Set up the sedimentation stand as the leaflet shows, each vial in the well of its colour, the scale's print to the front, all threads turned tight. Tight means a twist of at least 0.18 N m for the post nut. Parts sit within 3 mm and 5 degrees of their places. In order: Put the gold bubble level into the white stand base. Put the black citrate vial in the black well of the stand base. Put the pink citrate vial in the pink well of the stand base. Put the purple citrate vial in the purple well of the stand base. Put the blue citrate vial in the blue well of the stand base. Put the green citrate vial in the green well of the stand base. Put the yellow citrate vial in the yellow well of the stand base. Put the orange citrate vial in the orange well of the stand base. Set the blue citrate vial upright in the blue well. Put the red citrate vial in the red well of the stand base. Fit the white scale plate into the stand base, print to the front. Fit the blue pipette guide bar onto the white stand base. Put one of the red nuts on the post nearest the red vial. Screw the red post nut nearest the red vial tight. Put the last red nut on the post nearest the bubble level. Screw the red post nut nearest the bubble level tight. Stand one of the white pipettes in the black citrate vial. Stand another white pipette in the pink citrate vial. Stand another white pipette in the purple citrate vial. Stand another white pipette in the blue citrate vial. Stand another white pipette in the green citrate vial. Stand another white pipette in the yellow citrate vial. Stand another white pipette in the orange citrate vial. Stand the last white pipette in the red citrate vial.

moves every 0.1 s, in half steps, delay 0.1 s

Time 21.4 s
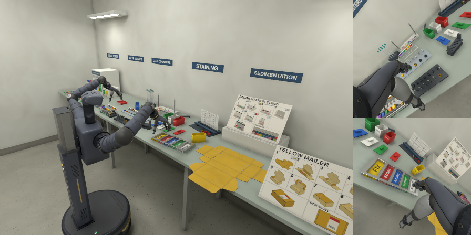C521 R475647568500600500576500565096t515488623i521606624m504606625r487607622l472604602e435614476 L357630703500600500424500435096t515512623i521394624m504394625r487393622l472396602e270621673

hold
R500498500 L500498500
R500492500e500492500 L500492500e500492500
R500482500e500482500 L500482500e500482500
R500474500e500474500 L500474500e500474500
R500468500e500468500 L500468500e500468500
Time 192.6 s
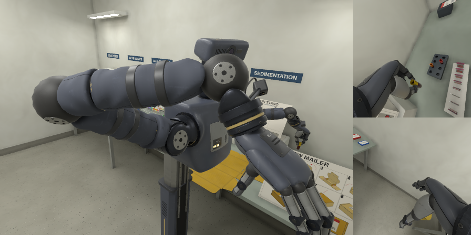C521 R539561310500600500571500429096t515488623i521606624m504606625r487607622l472604602e443527344 L694641519500600500400500493005t515468624i516442625m506454562r490458556l478459551e594607543

B482500499
B476500499
B471500499
B467500499
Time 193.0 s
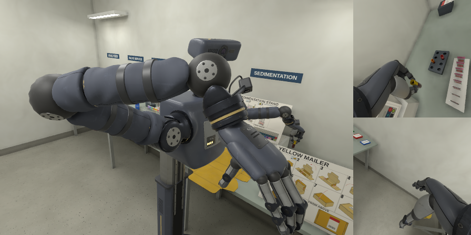C521 R532561317500600500570500429096t515488623i521606624m504606625r487607622l472604602e436527351 L687641526500600500400500493005t515468624i516442625m506454562r490458556l478459551e587607550

B462500499
B457500498
Lt501489497r500499500 B453500498
B449500498
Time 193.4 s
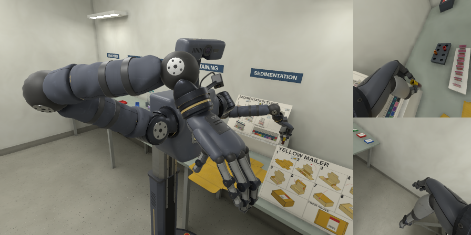C521 R518561330500600500570500429096t515488623i521606624m504606625r487607622l472604602e423527364 L675642538500600500400500493005t515468624i516442625m506454562r490458556l478459551e575607562

B445500499
B442500498
B438500498
B435500498
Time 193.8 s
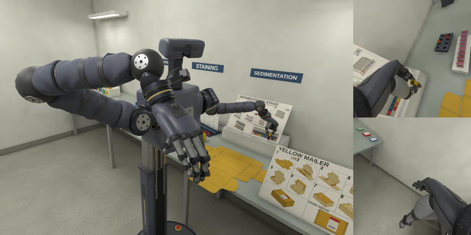C521 R500561348500600500570500428096t515488623i521606624m504606625r487607622l472604602e405527382 L658641555500600500400500494005t515468624i516442625m506454562r490457556l478459551e558607580

B433500498
B431500498
B428500498
B427500498
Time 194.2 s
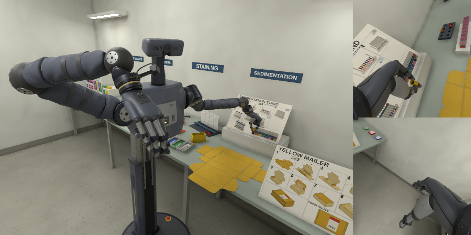C521 R479561369500600500570500428096t515488623i521606624m504606625r487607622l472604602e384527404 L637641575500600500400500494005t515468624i516442625m506454562r490457556l478459551e538607601

B426500498
B425500498
B424500498
B425500497
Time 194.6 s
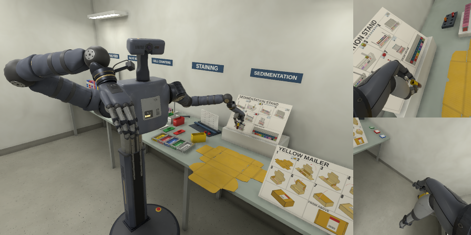C521 R456561392500600500569500428096t515488623i521606624m504606625r487607622l472604602e361527427 L615641598500600500400500495005t515468624i516442625m506454562r490457556l478459551e516607623

B425500497
B426500498
B427500498
B429500498
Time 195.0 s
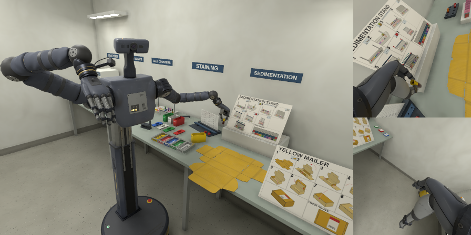C521 R432560416500600500569500427096t515488623i521606624m504606625r487607622l472604602e338527451 L593641620500600500400500495005t515468624i516442625m506454562r490457556l478459551e495607646

B430501498
B433500498
B435500499
B438500499
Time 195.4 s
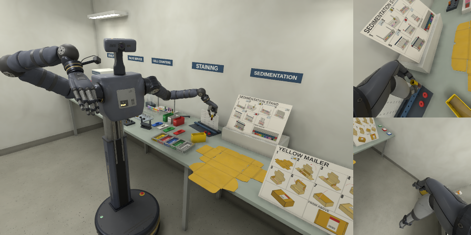C521 R412560437500600500568500427096t515488623i521606624m504606625r487607622l472604602e318527473 L574641641500600500400500496005t515468624i516442625m506454562r490457556l478459551e475607667

B441500498
B445500499
B449500499
B453500498
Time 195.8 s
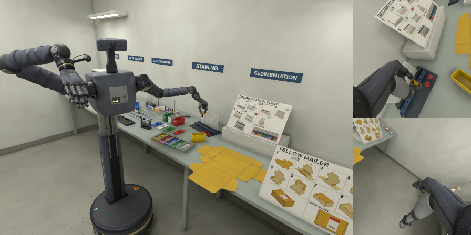C521 R395560455500600500568500427096t515488623i521606624m504606625r487607622l472604602e301527491 L557641657500600500400500496005t515468624i516442625m506454562r490457556l478459551e459607684

B457500499
B462500499
B467500499
B472500499
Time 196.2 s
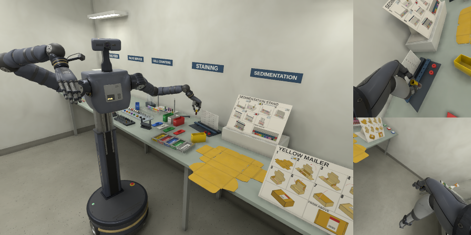C521 R383560467500600500568500426096t515488623i521606624m504606625r487607622l472604602e289527504 L546641669500600500400500497005t515468624i516442625m506454562r490457556l478459551e448607697

B477500499
B482500500
B487500500
B492500500
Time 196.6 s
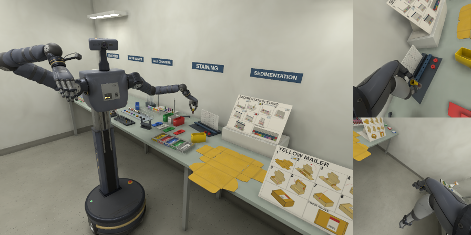C521 R377560473500600500568500426096t515488623i521606624m504606625r487607622l472604602e283527510 L541641675500600500400500497005t515468624i516442625m506454562r490457556l478459551e443607703

B497500502
B500500510
B500500523
L500500502 B500500538
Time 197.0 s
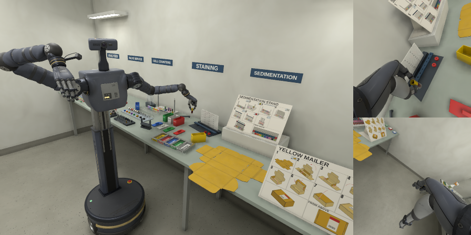C521 R380561473500600500570500428096t515488623i521606624m504606625r487607622l472604602e285527508 L539641680500600500400500494005t515468624i516442625m506454562r490457556l478459551e439607705

R502498504 B500500550
L499502506 B500500560
R502500502 B500500567
L500500502 B500500573
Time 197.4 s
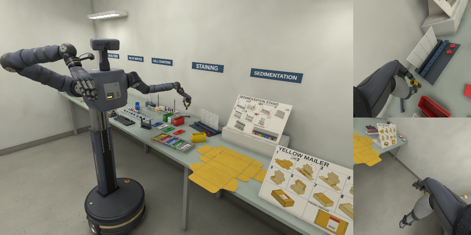C521 R403560479500600500581500441096t515488623i521606624m504606625r487607622l472604602e304527496 L523642709500600500403500477005t515468624i516442625m506454562r490457556l478459551e421607716

B500500575
R500500500 L498500500 B500500574
L498500500 B500500570
B500500564
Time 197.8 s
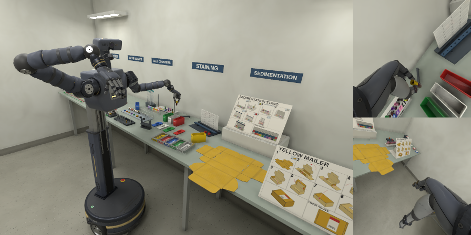C521 R431561490500600500592500460096t515488623i521606624m504606625r487607622l472604602e330527485 L497642741500600500410500456005t515468624i516442625m506454562r490457556l478459551e396607726

B500500555
B500500544
R498500496 L502498498 B500500532
B501500518
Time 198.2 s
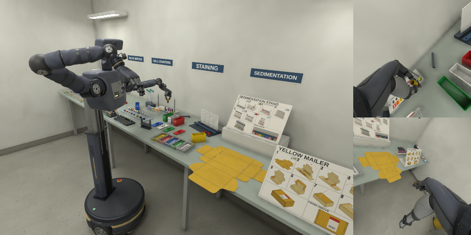C521 R446561500500600500596500473096t515488623i521606624m504606625r487607622l472604602e347527481 L477642758500600500417500444005t515468624i516442625m506454562r490457556l478459551e379607729

L502498498
R498500498 L504500496
hold
hold
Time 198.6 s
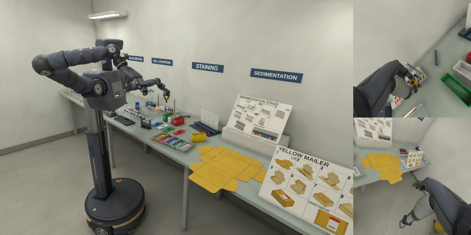C521 R447560500500600500597500474096t515488623i521606624m504606625r487607622l472604602e348527481 L477641759500600500418500443005t515468624i516442625m506454562r490457556l478459551e379607729

R500500500
hold
hold
L499498514
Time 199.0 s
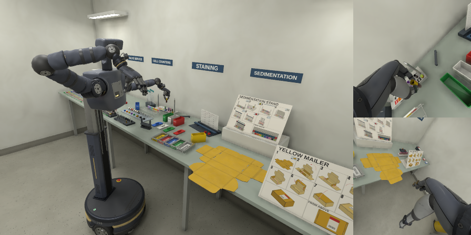C521 R447560500500600500597500474096t515488623i521606624m504606625r487607622l472604602e348527481 L477641759500600500417500444005t515468624i516442625m506454562r490457556l478459551e379607729

L495496531
L490500553500492500500
L488506575500484500500
L486512590500480500500
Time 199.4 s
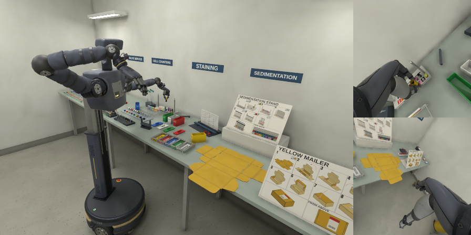C521 R447561500500600500597500474096t515488623i521606624m504606625r487607622l472604602e348527481 L475642770500600500421500439005t515468624i516442625m506454562r490457556l478459551e380606730

L484516594500476500500t500490497i502512496
L482524594502470500500e521492508
L480530590502468500500e525492508
L477538586502468500500e529496506
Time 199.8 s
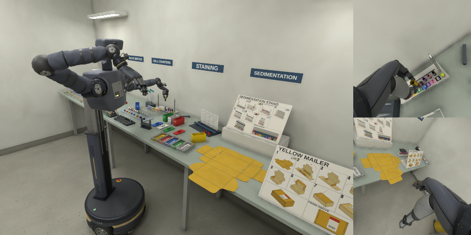C521 R447560500500600500597500474096t515488623i521606624m504606625r487607622l472604602e348527481 L471647790500600500435500424005t514468624i516443625m506454562r490457556l478459551e385605731

L477548582502468500500e535498505
L481560578502470500500
L486568569502474500500
L490576553502478500500
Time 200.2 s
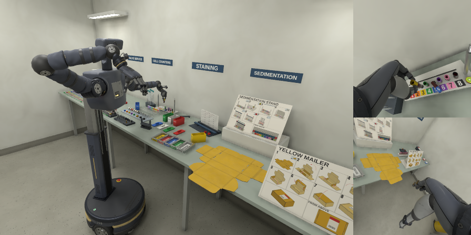C521 R447560500500600500597500474096t515488623i521606624m504606625r487607622l472604602e348527481 L467659806500600500452500412005t514468624i516443625m506454562r490457556l478459551e394605732

L495578535502482500500
L497568516
L501550506
L500528500
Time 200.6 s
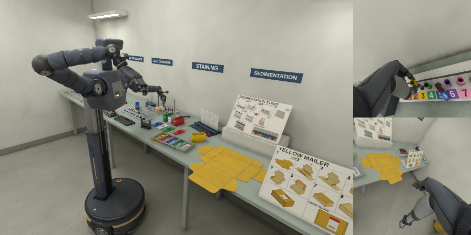C521 R447560500500600500597500474096t515488623i521606624m504606625r487607622l472604602e348527481 L466673811500600500460500409005t514468624i516443625m506454562r490457556l478459551e403608731

L500510500
hold
Lt502489497i502511496
hold
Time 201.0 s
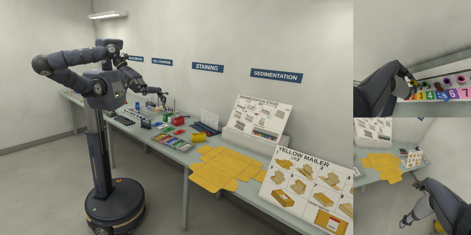C521 R447560500500600500597500474096t515488623i521606624m504606625r487607622l472604602e348527481 L466675811500600500460500409005t514468624i516443625m506454562r490457556l478459551e404608730

hold
hold
L500490500
L502480500
